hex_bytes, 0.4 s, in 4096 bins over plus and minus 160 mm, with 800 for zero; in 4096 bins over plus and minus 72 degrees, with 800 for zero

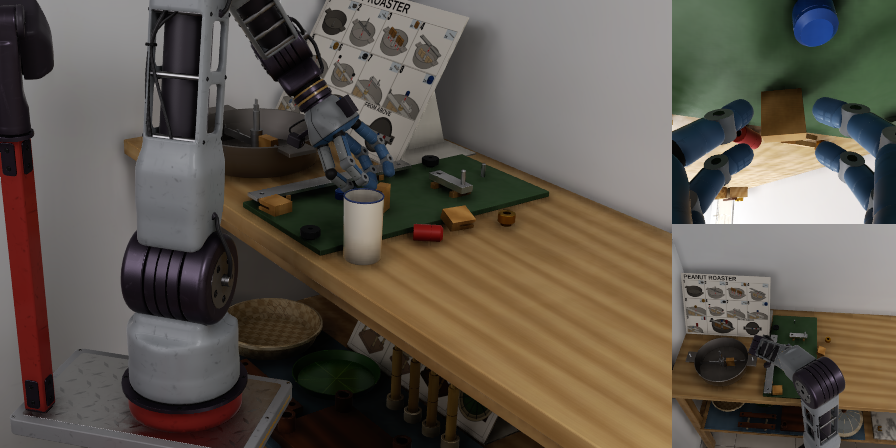R 67 598 1622, 58 77 -26, 46 -4 89, 41, tips 18 -29 146, 18 28 146, -18 32 146, -18 -32 146. Camera 656, 1 38 92, 100 -2 0

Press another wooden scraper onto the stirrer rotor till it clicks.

6D484570C8799BBB28A308007B280D8008678178008308188007CE80D
